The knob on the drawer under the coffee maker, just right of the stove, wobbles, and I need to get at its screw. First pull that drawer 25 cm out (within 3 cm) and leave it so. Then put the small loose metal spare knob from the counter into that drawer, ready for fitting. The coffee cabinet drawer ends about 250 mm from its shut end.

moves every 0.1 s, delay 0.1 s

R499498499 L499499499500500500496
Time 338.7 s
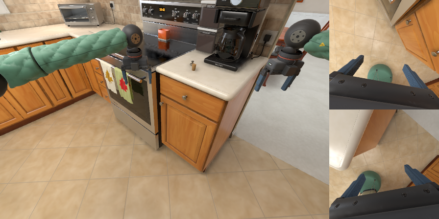C540 R611586384500600500600500505110e684549282 L463594413500600500600500505110e359553343

L503501500501501497500
R499498499 L510506501503502493490
L518511503505503489500
L525515504506504485493
L528516505507504482500
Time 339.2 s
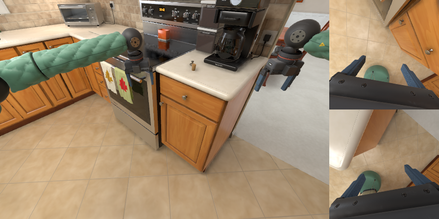C540 R611586384500600500600500505110e684549282 L469597414511599504599489501093e358557343

L529518505507504481493
L530517505507504481500e500533497
L531517505508505481496e502534497
L530515505508505481500e502535496
L529515505508505481497
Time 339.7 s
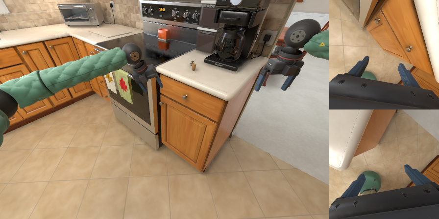C540 R611586384500600500600500505110e684549282 L484607418542590514591459490082e356572341

L529515506507504481500
L530515505507504481497
L529514505508504481500
L529514504508505481497
L529513504508505481500
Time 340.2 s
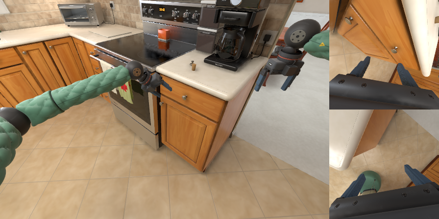C540 R611586384500600500600500505110e684549282 L498614420567571519574436479076e358591338

L529513504507504481500e519544495
L527512504507504483500e520541495
L523510504506503484497e521540494
L517507502505502488500
L509503501503501493500
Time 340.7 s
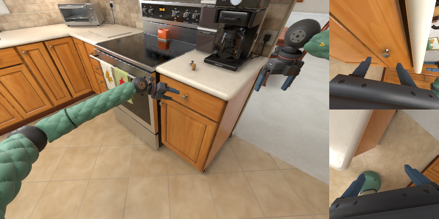C540 R611586384500600500600500505110e684549282 L513621423588543520547419465070e366611334

L504500500502501496500
hold
hold
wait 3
L499497498
hold
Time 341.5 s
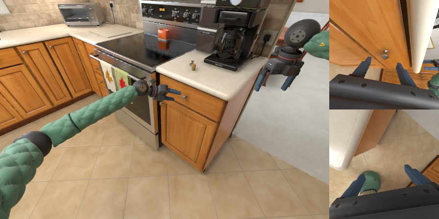C540 R611586384500600500600500505110e684549282 L515622424590538520543418462070e368616333

hold
hold
L509502500500501500492
L519506501500502501483
L526509502
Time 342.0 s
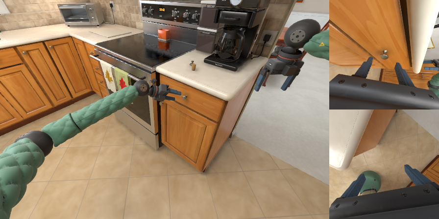C540 R611586384500600500600500505110e684549282 L517623424590538519543418462054e369617333

L526509504500501500495
R499498499 L521507504
L516505502e519503508
L508502501
hold
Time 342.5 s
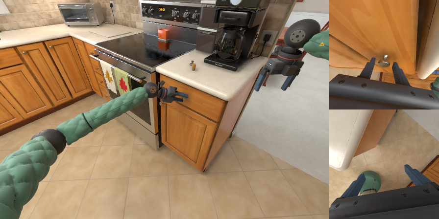C540 R611586384500600500600500505110e683549282 L528628425591539518542418461048e379619337

hold
L499498499500500500460
L499498499500500500460
L499498499500500500460
L499498499500500500466
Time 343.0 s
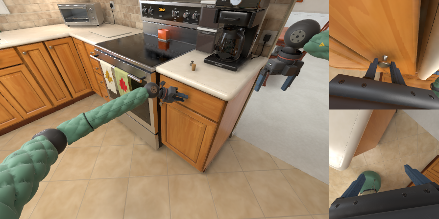C540 R611586384500600500600500505110e684549282 L528628426590539518543418461030e380619338

hold
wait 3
L491497489
L482497479
L472497467
L465497460
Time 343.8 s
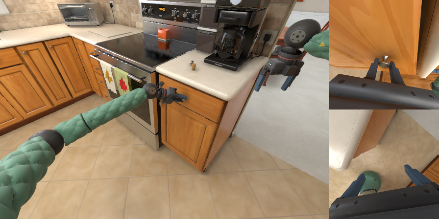C540 R611586384500600500600500505110e683549281 L525628422590539518543418461030e375619335

L462497457e461501473
L462497458e461499471
L463497458e461498469
L462497457
L463497458
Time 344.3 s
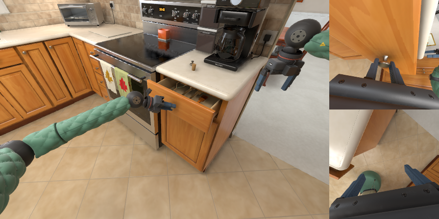C540 R612586384500600500600500505110e684549282 L507628402590539518543419461030e354618321

L465497460
L469497464
L473497469
L479497476
L485497482
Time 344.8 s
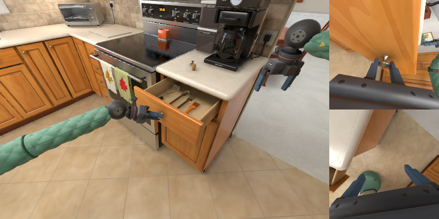C540 R612586384500600500600500505110e684549282 L492628385590539518543419461030e337615304

L491497488
L494497493
Le500499501
L499497498
hold
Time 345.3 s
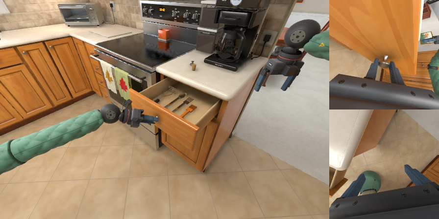C540 R612586384500600500600500505110e684549282 L486628379590539518543419461030e332613298

hold
R491494507500502500497 L500497499500500499525
R483491516500505500491
R473487528500508500500
R469486534500510499494 L498499499
